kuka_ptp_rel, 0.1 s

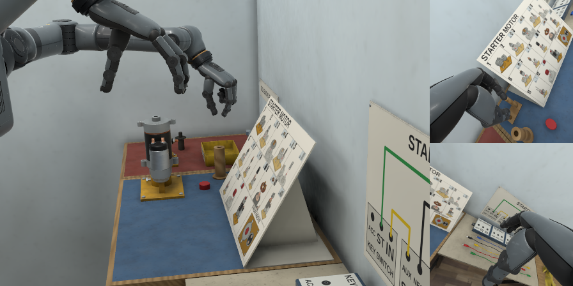R joints 56 79 -17 111 -101 96 -141, 501 -220 1285, 0 0 -100, 100 0 0, 96, tips 17 -13 122, 29 106 123, 6 107 125, -18 107 121. L joints 20 89 -21 102 93 -52 -4, 578 435 1067, -2 -2 -100, -94 35 1, 7, tips 17 -29 123, 25 -61 124, 6 -44 74, -13 -40 66. Torso joints 736. Base. Camera 675 -1080 1461, -7 95 -31, 100 6 -5

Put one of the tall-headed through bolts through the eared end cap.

L: PTP_REL {A1 2.60, A2 -2.83, A3 -2.92, A4 -1.13, A5 -7.37, A6 -0.87, A7 8.77}
L: GRIP(8.2)
L: SET_thumb({thumb_x -1.0, thumb_y 4.9, thumb_z 1.4})
L: SET_index({index_x -0.3, index_y -7.0, index_z 1.3})
L: SET_ring({ring_x 0.0, ring_y 0.0, ring_z 1.5})
